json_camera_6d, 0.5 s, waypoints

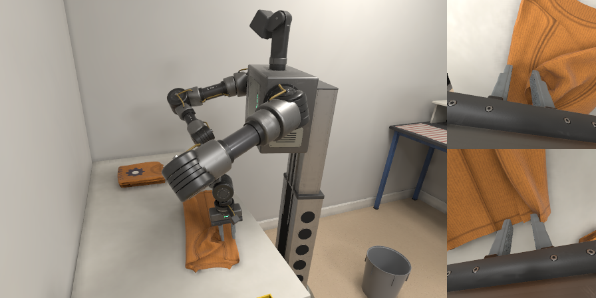R -134 185 1336, -33 89 32, -93 -25 -28, 31. L 16 319 1025, 9 91 41, -98 15 -12, 30. Base. Camera 730, 2 -92 -39
{"right": {"position": [-0.134, 0.185, 1.336], "rotation": [0.165, 0.387, -0.907, -0.929, -0.249, -0.275], "gripper": 0.031}, "left": {"position": [0.016, 0.319, 1.025], "rotation": [0.169, 0.392, -0.904, -0.981, 0.151, -0.118], "gripper": 0.030}, "base": [0.000, 0.000, 0.000]}

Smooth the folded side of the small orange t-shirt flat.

{"right": {"position": [-0.118, 0.153, 1.324], "rotation": [0.165, 0.388, -0.907, -0.977, -0.061, -0.204], "gripper": 0.031}, "left": {"position": [0.020, 0.288, 1.013], "rotation": [0.170, 0.387, -0.906, -0.960, 0.272, -0.063], "gripper": 0.030}, "base": [0.000, 0.000, 0.000]}
